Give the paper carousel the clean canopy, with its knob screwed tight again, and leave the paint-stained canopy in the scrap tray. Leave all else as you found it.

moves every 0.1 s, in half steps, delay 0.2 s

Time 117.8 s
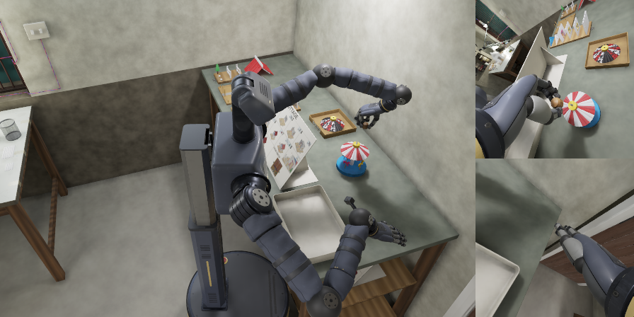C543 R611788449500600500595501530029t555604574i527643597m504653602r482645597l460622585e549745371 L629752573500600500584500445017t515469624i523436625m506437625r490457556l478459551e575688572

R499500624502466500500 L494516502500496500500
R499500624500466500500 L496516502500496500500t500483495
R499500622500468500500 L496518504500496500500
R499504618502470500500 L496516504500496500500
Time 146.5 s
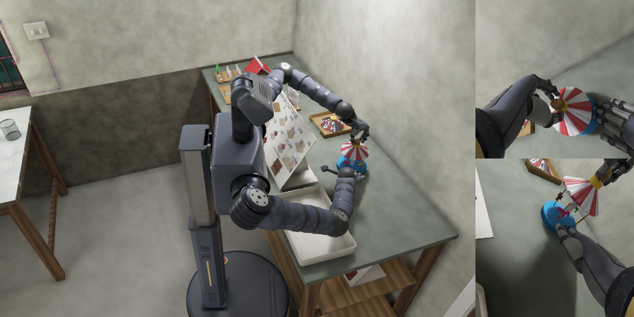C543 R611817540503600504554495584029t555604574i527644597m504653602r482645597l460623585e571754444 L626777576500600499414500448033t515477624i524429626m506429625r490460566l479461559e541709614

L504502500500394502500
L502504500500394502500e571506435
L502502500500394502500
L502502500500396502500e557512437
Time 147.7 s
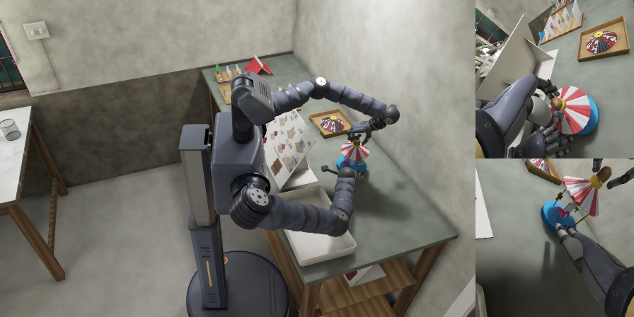C543 R611817541503600504554495584029t555604574i527644597m504653602r482645597l460623585e571754444 L626776576500600500580500440033t515477624i524429626m506429625r490460566l479461559e574709582

hold
L502502500500502502500t500499501i500503500m500503500
L502502502500504502500t500496501i500506500m500505500
L502502502500504500500m500505500
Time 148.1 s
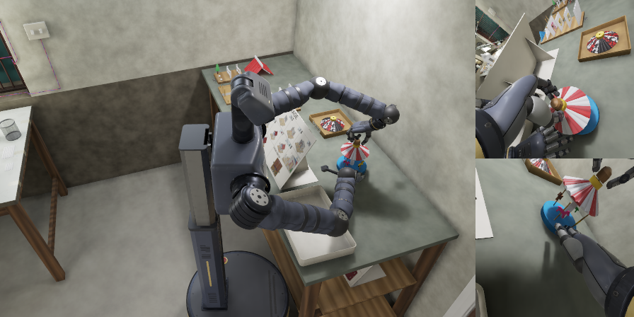C543 R611817541503600504554495584029t555604574i527644597m504653602r482645597l460623585e571754444 L626776576500600500580500440033t515477624i524429626m506429625r490460566l479461559e574709582

L502502502498504500500t500494500i500506500m500505500
Lt500494500i500506500m500505500
L502502500500502500500t500494500i500506500m500505500
L502502500500504500500t500495498i499502499m500502499
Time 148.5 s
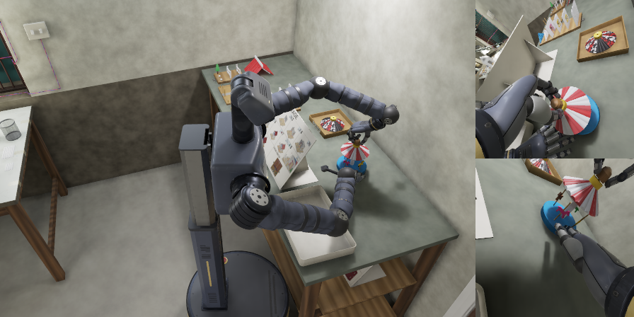C543 R611817541503600504554495584029t555604574i527644597m504653602r482645597l460623585e571754444 L626776576500600500579500438022t515472625i524436626m506435626r490460566l479461559e574709582

Rm501487513 L502504500500508500500t501488496i498505498m500504497r500500498l500500498
L502504500500524500500t502482494i498508497m500507496r500500497l501500497
L502502500500544500500r500500497
L502502500500570500500t501483495i499510497m500508497r500500497l501499498e480476528
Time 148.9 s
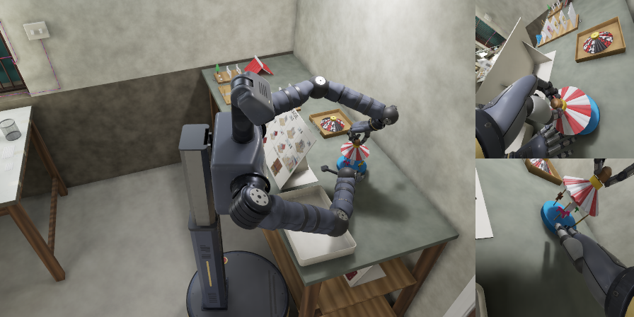C543 R611817540503600504554495584029t555604574i527644597m504654602r482645597l460623585e571754444 L626777576500600500575500434019t515470624i524436626m506436625r490460565l478461558e574708583

L502502502500592500500r500500497l501500498
L502502502500602500500l500500498e459468550
L502502502500604500500t500483495r500500497l500500498
L502502502500602500500
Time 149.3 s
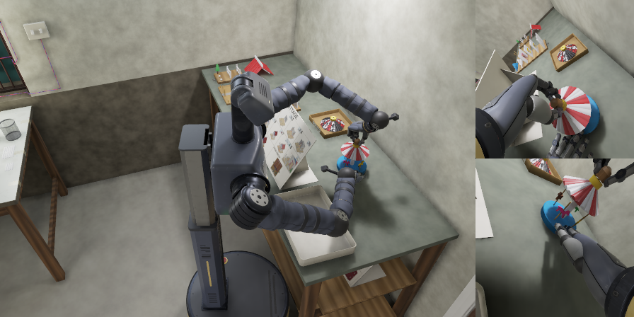C543 R611817540503600504554495584030t555604574i527644597m505654601r482645597l460623585e571754444 L626777576500600500528500404017t516469624i524437626m506437625r490460561l479460555e569704589

L502502502500602500500r500499497l500499498e437492563
L500502502498604500500
L502502502498604502500e421518567
L502502502500602500500t499483494r499499499l500499499
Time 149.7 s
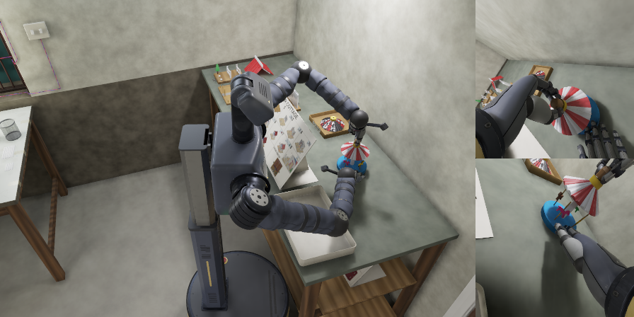C543 R611817540503600504554495584030t555604574i527644597m505654601r482645597l460623585e571754444 L626777576500600500454500411017t516469624i524437625m506437625r490460558l479460553e558701601

Rm500486514 L502502502500602500500
L502502502500594500500
Rm500486513 L502502502498584500500r500498499e452504525
Rm500485513 L502504502498576500500
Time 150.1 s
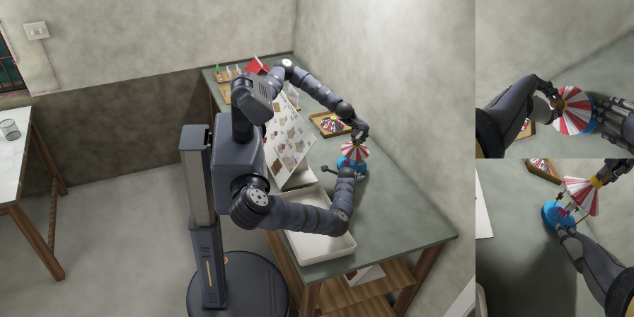C543 R611817540503600504554495584030t555604574i527644597m504654602r482645597l460623585e571754444 L626777576499600500405500468017t516469624i525437625m506437625r490459557l478459551e542705613

L502504502498570500500
L502502502500566500500
L502502502500564500500
Rm500485514 L504504502500566500500e506526500
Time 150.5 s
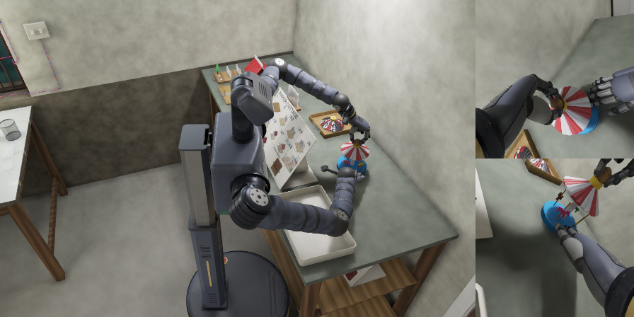C543 R611817541503600504554495584029t555604574i527644597m504653602r482645597l460623585e571754444 L626777576500600500402500522017t515469624i525437625m506437625r490457556l478458551e535706617

L504502502500566500500e512540498
Re498500510 L502502502500570500500e520544492
Re498498510 L502502500500582500500e536546482
L502502500500594500500
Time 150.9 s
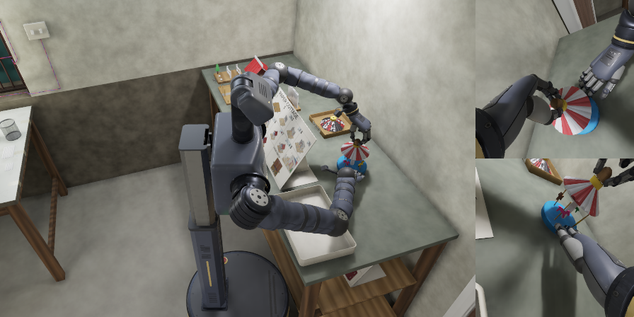C543 R611817541503600504554495584029t555604574i527644597m504653601r482645597l460623585e571754444 L626777576500600500423500564017t515469624i525437625m506437625r490457556l478458551e535711617

L502502500498602500500
Rm500485515 L504502500500604502500
L504502500500604500500
L502502500500606500500e593502419
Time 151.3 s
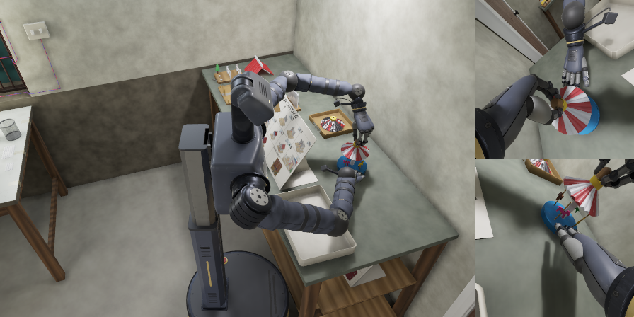C543 R611817541503600504554495584029t555604574i527644597m504653602r482645597l460623585e571754444 L626777576500600500481501598017t515469624i525438625m506437625r490457556l478458551e546718612

Rm501485514 L502502500502606500500
Rm501486513 L502502498502606500500
L502502498502604500500e569492411
L504502500502602502500
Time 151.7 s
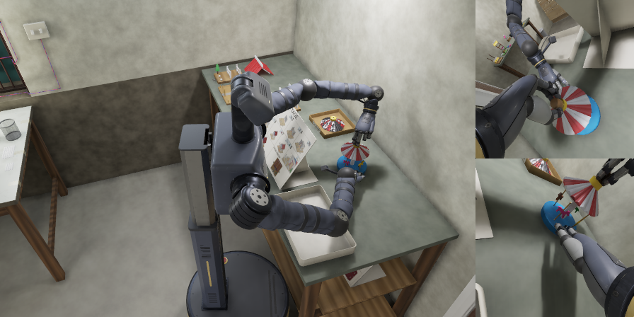C543 R611817541503600505554494584029t555604574i527644597m504653602r482645597l460623585e571754444 L626777576501600499555500584017t515469624i524438625m506437625r490457556l478458551e564720596

L504502500504586500500e535482444
L502502500504564500500
L502502502502536500500e508482486
Rm500486513 L502502502502514500500
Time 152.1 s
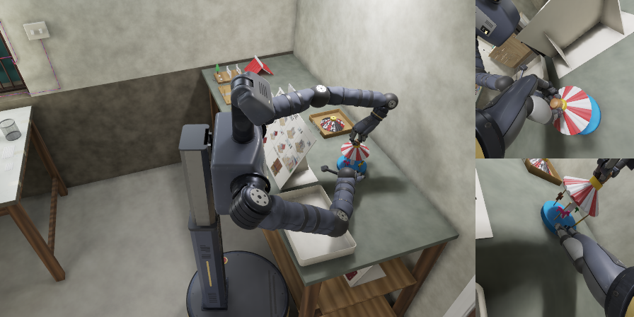C543 R611817540503600505554494584029t555604574i527644597m505653602r482645597l460623585e571754444 L626777576500600499595500532017t515469624i525438625m506437625r490457556l478458551e575718580

hold
hold
Lt499487496i498507497m500505498
Rm500486512 L504500500500498500500t500495499i499503499m500502499
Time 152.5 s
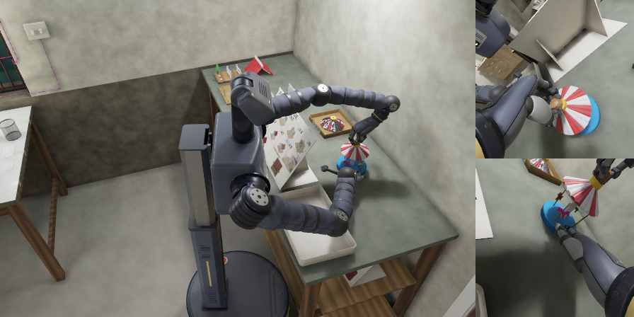C543 R611817541503600504554494584029t555604574i527644597m504653602r482645597l460623585e571754444 L626777576500600499598500521017t515470624i525438625m506437625r490457556l478458551e576715578

L504500500500496500500t500501500i500499500m500499500
L504500500500494500500t500502500i500498500m500498500
Rm500485513 L502500500500476500500t500503500i500497500m500497500
Rm500487513 L502502500500454500500t500504500i500497500m500496500
L502502504500428502500t500505500i500494500m500496500r500500503l500501503
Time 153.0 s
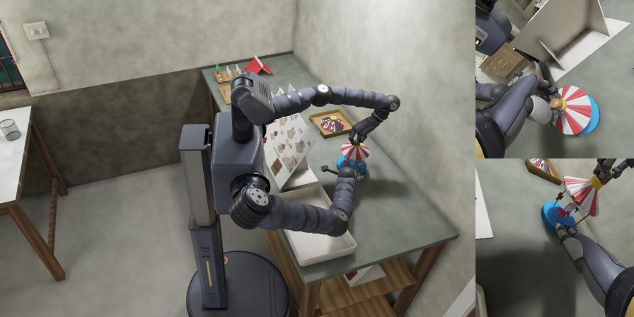C543 R611817541503600504554495584029t555604574i527644597m504653602r482645597l460623585e571754444 L626777576500600500597500526022t515472624i525435626m506435625r490457556l478458551e576715578

L502502504500406500500i499495500m500497500r500501504
Rm500486514 L500502504500396500500i499497500m500498500r500504505l501503504e445496587
L500502504500394500500r500502505l501502503
L500502502500394500500r500500504l501501503
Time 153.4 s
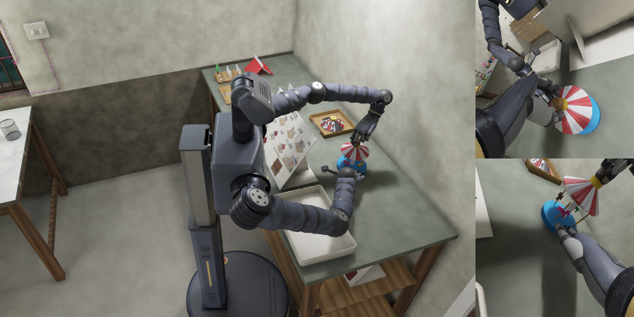C543 R611817540503600504554495584029t555604574i527644597m505654601r482645597l460623585e571754444 L627777576500600500567500574032t515476624i524429625m506430625r490458559l478460554e572717586

Rm500486513e500498512 L500502500498394500500r500499503e411488587
L500500500498394498500r500500502l500500502
L500502502500396498500r500500502
L500502502500402500500l500500502
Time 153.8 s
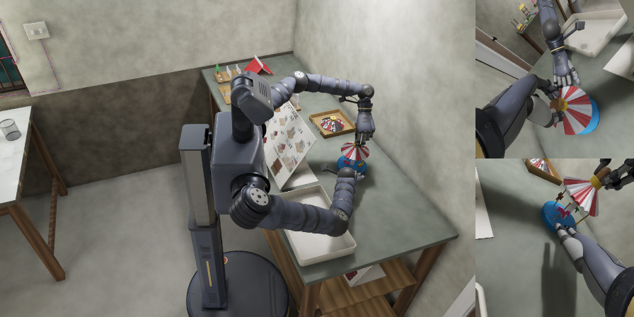C543 R611817541503600504554495584029t555604574i527644597m504653602r482645597l460623585e571754444 L626777576499600500495500600033t515477624i524429625m506429625r490459564l479461558e556715605

Re500498514 L502502500498408500500r500500501e438476533
L502502498500418498500
L502502498500428498500
L502502500500434500500
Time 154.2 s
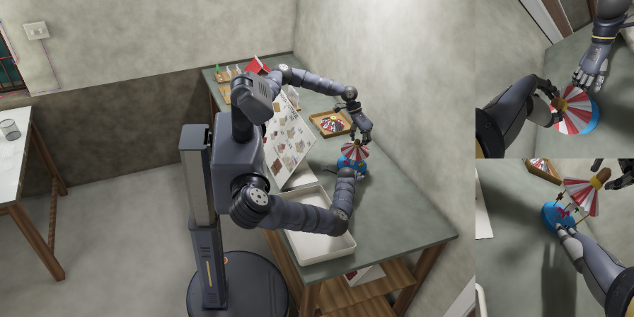C543 R611817541503600504554494584029t555604574i527644597m504653602r482645597l460623585e571754444 L626777576499600500431500573033t515477624i524429625m506429625r490459566l478461560e539712615

L502502500500436502500
L502502500500434500500
L502502500500434500500
Rm501487512 L504502500500430500500
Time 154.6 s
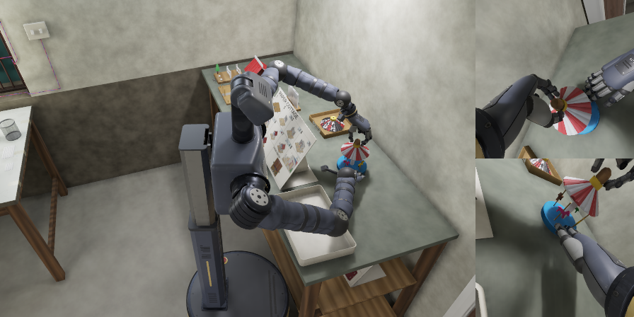C543 R611817541503600504554495584029t555604574i527644597m504653602r482645597l460623585e571754444 L626777576499600500405499532033t515477624i524429625m506429625r490459566l479461560e534708618

L506500500500422500500
L504500502500412500500
L504502502500404500500
L504502500500396500500e575492455
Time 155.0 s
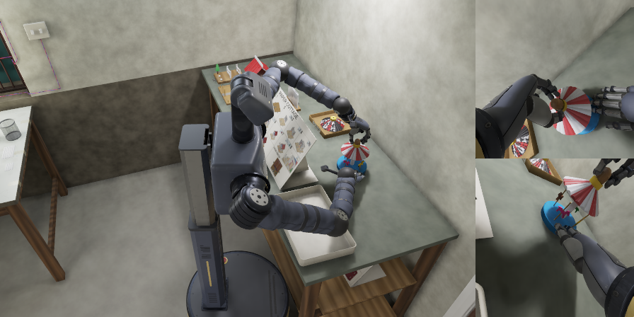C543 R611817541503600504554495584029t555604574i527644597m504653602r482645597l460623585e571754444 L626777576499600500402499479033t515477624i524429625m506429625r490459566l479461560e537708616

L504502500502394500500
L504502500502394502500e581496439
L502504500500394502500
L502502500500392502500e569508435
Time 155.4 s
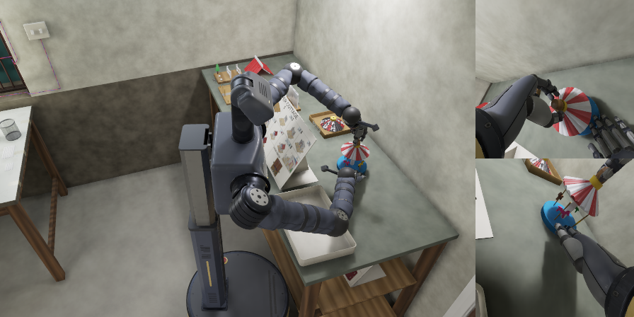C543 R611817540503600504554495584029t555604574i527644597m505653602r482645597l460623585e571754444 L626776576501600500443500418033t515477624i524429625m506429625r490459566l479461560e551707608

Rm500487513 L502504500500394502500
L502502500500394502500e555514437
L502504500500394502500e547500437
L502502500500396502500e541486436
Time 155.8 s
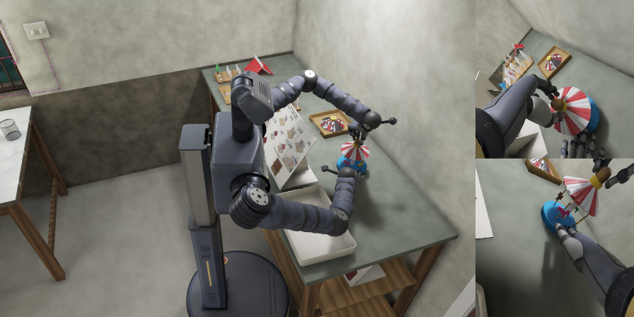C543 R611817540503600504554495584029t555604574i527644597m505654602r482645597l460623585e571754444 L626777576500600500518500402033t515477624i524429625m506429625r490459566l479461560e565708595

L504500502500414500500
Rm500486513 L504498502500436500500e518502468
L502502502500462500500
L502502502500486500500
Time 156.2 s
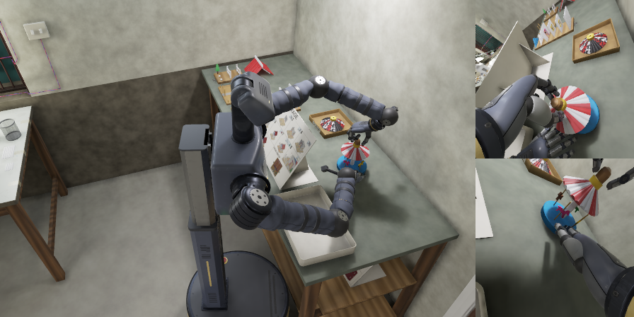C543 R611817540503600504554495584030t555604574i527644597m505654602r482645597l460623585e571754444 L626777576500600500577500436033t515477624i524429625m506429625r490459566l479461560e573708583

hold
L502502502
Lt500498500i500503500m500502500
Lt500495500i500505500m500504500
L502502502500502500500i500505500m500504500
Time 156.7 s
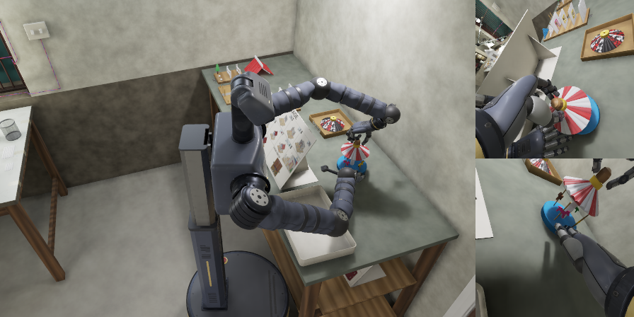C543 R611817540503600504554495584029t555604574i527644597m504653602r482645597l460623585e571754444 L626777576500600500583500445033t515477624i524429625m506429625r490459566l479461560e575709581

L502502502500504500500t500496500i500506500m500504500
L502502502500504500500t500496500i500506500m500504500
L502502502500504500500t500496500i500506500m500504500
Lt500499500i500502500m500501500
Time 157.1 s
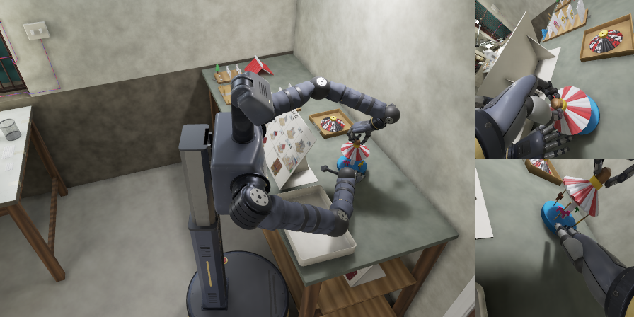C543 R611817540503600504554495584029t555604574i527644597m504653602r482645597l460623585e571754444 L626777576500600500582500443022t515472624i524436626m506434625r490459566l479461560e575708581

L504502500500504500500t500493498i499504499m500503499r500500499l500499499
L504504500500504500500t501486495i499506497m500505497r500500497l501500497
L504502500500520500500t501483495i498508497m500507497l501499497
L502502500500540500500t501485495r500500497
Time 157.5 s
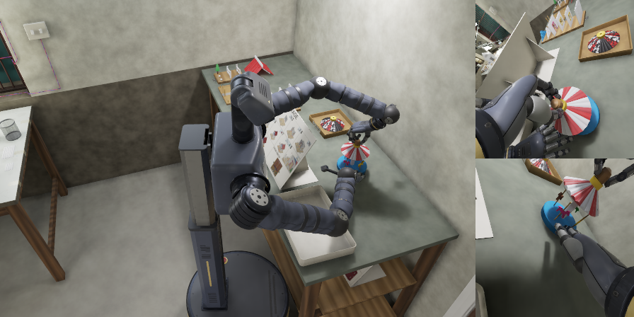C543 R611817540503600504554495584029t555604574i527644597m504653602r482645597l460623585e571754444 L626777576500600500581500441019t515470624i524437626m506436625r490459565l478461559e574708581

L502502502500568500500t501484495i498510497m500508497r500500497l501500498e482474526
L500502502500590500500l500500498
L500502502500602500500i499510497r500500497l500500498
L502502502500604502500e457472551
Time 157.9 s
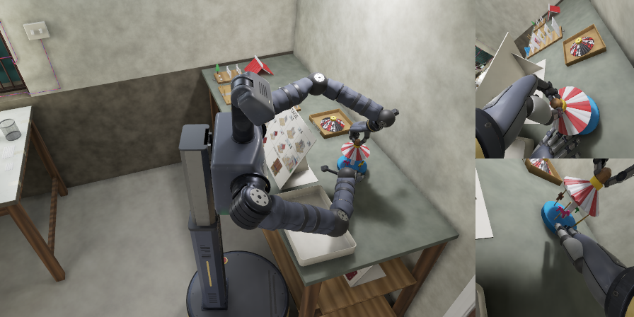C543 R611817540503600504554495584029t555604574i527644597m504653602r482645597l460623585e571754444 L627777576500600500553500415018t516469624i523437625m506436625r490459561l479460556e572705584

L502502502500604502500r500499497l500499498
Rm500486513 L500502502498604500500
L500502502498604500500e429508571
L500502502500604500500m500507498r499499498l500499498
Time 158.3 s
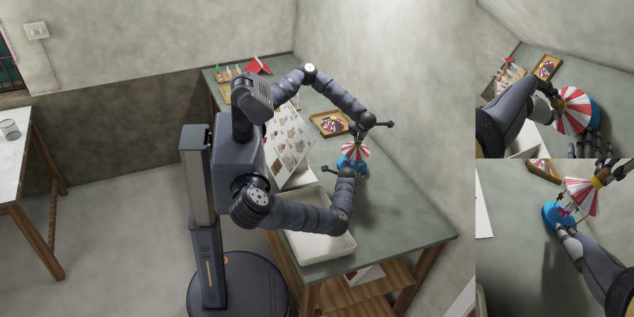C543 R611817540503600504554495584029t555604574i527644597m504653602r482645597l460623585e571754444 L626777576500600500479500402017t516470624i524438625m506437625r490459558l479460553e563700595

L502504502500604500500
L502504502500604500500e421530557
L500504502498596500500
L502504504498588500500
